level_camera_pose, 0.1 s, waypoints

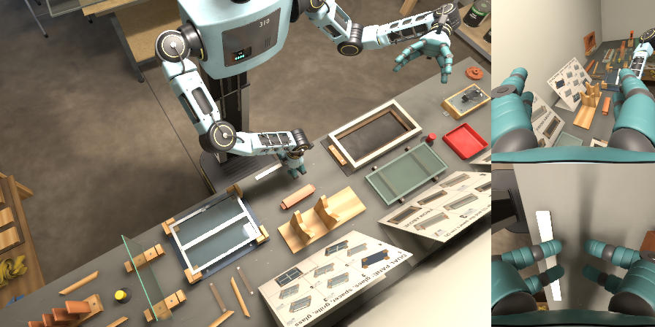R 175 1189 541, -1 100 0, 52 0 -86, 22, tips 19 -19 109, 19 19 109, -19 19 109, -19 -19 109. L 503 716 637, -52 7 -85, -82 23 52, 112, tips 19 66 131, 19 -66 131, -19 -66 131, -19 66 131. Base. Camera 1210, 0 90 43, 100 0 0
R544797385499600500552500414022t500500500i500500500m500500500r500500500 L626679409448507415418523552112t500500500i500500500m500500500r500500500 B500500500

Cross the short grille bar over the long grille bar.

R537797385499600500552500414023i500501500r500499500
